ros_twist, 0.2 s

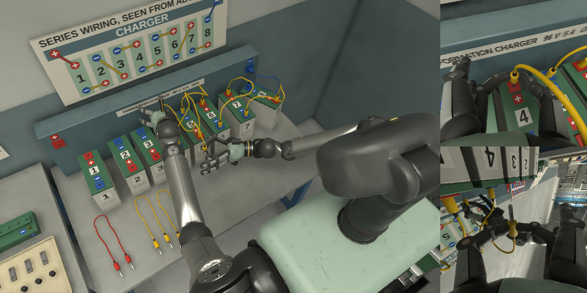R 588 5 960, 48 88 -1, -88 48 -1, 9, tips 0 -16 128, 23 82 144, 0 11 130, -23 82 144. L 817 67 969, 83 -20 -53, -30 -95 -11, 9, tips 0 16 144, 23 -79 145, 0 -11 146, -23 -78 145. Base. Camera 10 307 1918, 48 -31 -82, -51 -86 2

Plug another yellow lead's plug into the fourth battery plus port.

right_twist: {linear: {x: 0.000, y: 0.000, z: 0.000}, angular: {x: 0.00, y: 0.00, z: 0.00}}
right_gripper: {position: 0.000}
right_thumb: {thumb_x: 0.000, thumb_y: 0.000, thumb_z: 0.000}
right_index: {index_x: 0.000, index_y: 0.000, index_z: 0.000}
right_middle: {middle_x: 0.000, middle_y: 0.000, middle_z: 0.000}
right_ring: {ring_x: 0.000, ring_y: 0.000, ring_z: 0.000}
left_twist: {linear: {x: 0.000, y: 0.001, z: -0.056}, angular: {x: 0.00, y: 0.00, z: 0.04}}
left_gripper: {position: 0.000}
left_thumb: {thumb_x: 0.000, thumb_y: 0.000, thumb_z: 0.000}
left_index: {index_x: 0.000, index_y: 0.000, index_z: 0.000}
left_middle: {middle_x: 0.000, middle_y: 0.000, middle_z: 0.000}
left_ring: {ring_x: 0.000, ring_y: 0.000, ring_z: 0.000}
cmd_vel: {linear: {x: 0.000, y: 0.000}, angular: {z: 0.00}}
